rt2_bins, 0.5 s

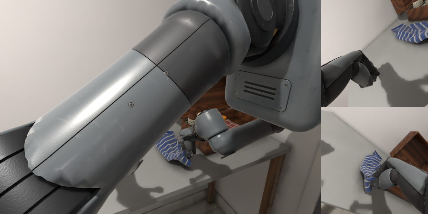R 331 49 81, 9 -3 -100, 95 -30 9, 0, tips 15 43 123, 24 51 125, 6 51 126, -13 48 120. L 407 285 81, 9 -4 -100, -95 30 -10, 0, tips 11 -43 119, 24 -48 124, 6 -55 125, -13 -51 121. Camera -134 461 537, 77 -50 -40, -56 -83 -3

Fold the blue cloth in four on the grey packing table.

0 141 134 149 128 126 137 255 128 128 128 128 128 128 128 128 128 128 128 128 140 127 129 116 135 125 237 127 137 129 129 119 130 128 121 129 127 120 129
